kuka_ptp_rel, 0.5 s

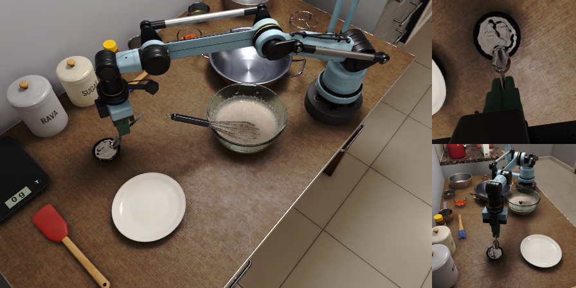R joints -10 70 90 1 86 -13, 590 112 82, 7 3 -100, 40 -92 0, 5. Camera 378 646 805, -3 -55 -84, -100 5 0

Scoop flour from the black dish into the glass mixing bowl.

PTP_REL {A1 0.43, A2 -8.09, A3 12.27, A4 1.94, A5 -7.60, A6 -0.70}
GRIP(0.0)
